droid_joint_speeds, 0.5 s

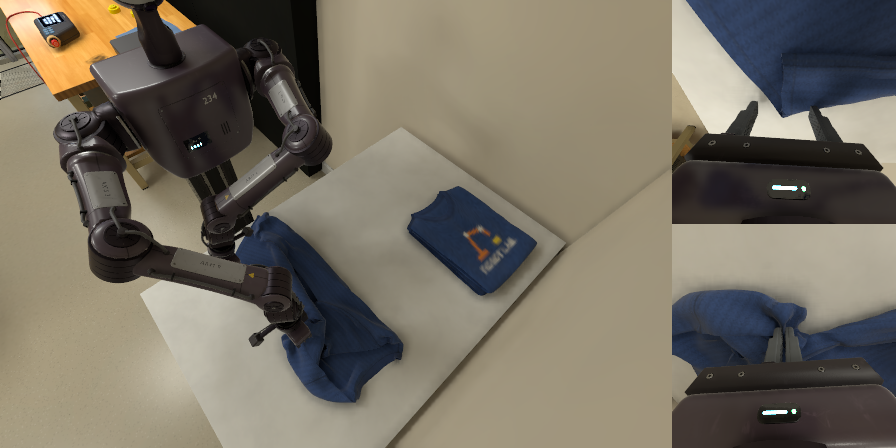R joints 89 14 -119 65 -59 7 52, 588 -110 35, 9 0 -100, -100 -4 -9, 4. L joints 88 -12 -119 96 -48 -13 106, 302 -166 27, 7 -25 -97, 100 3 6, 73. Torso joints 760. Base. Camera 819 -166 942, -41 35 -84, 65 76 0

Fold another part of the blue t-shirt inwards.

[0.00, 0.00, 0.00, 0.00, 0.00, 0.00, 0.00, 1.00, -0.14, 0.02, 0.03, -0.08, -0.04, -0.07, -0.11, 0.33, -0.001, 0.000, 0.000, 0.000]
